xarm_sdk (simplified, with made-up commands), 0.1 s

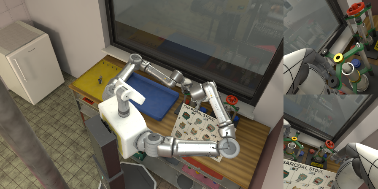R 533 -177 1255, 0 0 -100, 100 0 0, 104, tips 9 -10 133, 25 112 135, 6 113 135, -11 113 131. L 696 106 1037, 0 0 -100, -99 13 0, 32, tips 15 -27 134, 26 -75 136, 7 -74 135, -11 -44 71. Base. Camera -335 -732 2407, 39 55 -74, 81 -58 -1
right.set_servo_cartesian([532.6, -177.4, 1254.9, -179.9, 0.1, 90.0])
right.set_gripper_position(850)
right.move_thumb(8.8, -10.0, 133.1)
right.move_index(24.9, 112.3, 134.9)
right.move_middle(6.5, 112.7, 135.3)
right.move_ring(-11.3, 113.1, 131.3)
left.set_servo_cartesian([695.8, 106.3, 1037.5, 179.7, -0.1, -97.7])
left.set_gripper_position(261)
left.move_thumb(14.6, -26.5, 134.2)
left.move_index(25.9, -74.8, 135.6)
left.move_middle(6.8, -74.3, 135.1)
left.move_ring(-10.9, -43.7, 71.2)
base.move(0.0, 0.0, 0.0)

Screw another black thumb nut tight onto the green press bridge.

right.set_servo_cartesian([532.9, -178.4, 1254.5, -179.9, 0.1, 90.0])
right.move_thumb(8.8, -9.9, 133.1)
right.move_middle(6.5, 112.7, 135.4)
right.move_ring(-11.4, 113.0, 131.4)
left.set_servo_cartesian([696.2, 103.4, 1038.5, 180.2, -0.1, -73.4])
left.set_gripper_position(233)
left.move_thumb(15.1, -29.0, 134.2)
left.move_index(25.9, -71.3, 135.6)
left.move_middle(6.8, -72.3, 135.1)
left.move_ring(-10.9, -43.7, 71.3)
